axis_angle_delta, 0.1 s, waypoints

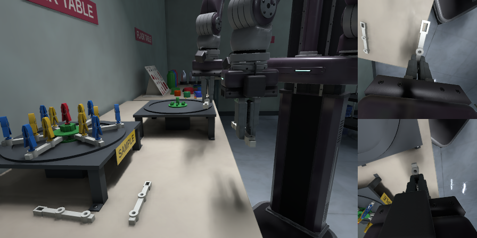R 369 -125 166, 1 0 -100, -64 76 -1, 10. L 515 121 147, 0 0 -100, -78 62 1, 10. Base. Camera 872 357 291, -60 -76 -27, -78 63 -3

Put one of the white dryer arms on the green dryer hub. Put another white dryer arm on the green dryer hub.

right gripper: 0.0
left position: 0.0 0.0 0.1; rotation: 0.05 -0.20 -0.98 0.2; gripper: 0.0
base: 0.2 0.2 -2.2
